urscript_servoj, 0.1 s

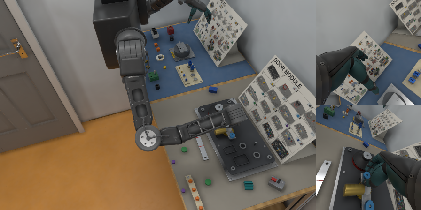R joints -3 53 -2 104 86 -76 -64, 426 -349 89, 0 0 -100, 29 96 0, 28, tips 15 25 124, 24 69 125, 6 68 125, -10 40 66. L joints 6 42 -2 142 41 -96 25, 417 251 254, 0 -1 -100, -98 20 0, 96, tips 15 12 123, 21 -106 124, 4 -106 125, -13 -107 122. Torso joints 465. Base. Camera 109 -1035 1097, 1 64 -77, 99 -10 -8
servoj([-0.0444, 0.9236, -0.0428, 1.8129, 1.4968, -1.3311, -1.1115]) # right
rq_move(180) # right
set_thumb([0.015, 0.025, 0.124]) # right
set_index([0.024, 0.069, 0.125]) # right
set_middle([0.006, 0.068, 0.125]) # right
set_ring([-0.010, 0.040, 0.066]) # right
servoj([0.1009, 0.7391, -0.0301, 2.4721, 0.7104, -1.6709, 0.4397]) # left
rq_move(0) # left
set_thumb([0.015, 0.012, 0.123]) # left
set_index([0.021, -0.106, 0.124]) # left
set_middle([0.004, -0.106, 0.125]) # left
set_ring([-0.013, -0.107, 0.122]) # left
set_torso([0.465])
set_base([0.000, 0.000, 0.0000])

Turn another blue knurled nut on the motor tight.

servoj([0.2382, 0.9031, -0.2690, 1.6297, 1.5785, -1.6349, -1.5364]) # right
rq_move(179) # right
set_index([0.024, 0.068, 0.125]) # right
set_middle([0.006, 0.069, 0.126]) # right
set_ring([-0.010, 0.040, 0.065]) # right
servoj([0.1003, 0.7394, -0.0282, 2.4721, 0.7121, -1.6708, 0.4392]) # left
set_base([0.000, 0.000, -0.0001])
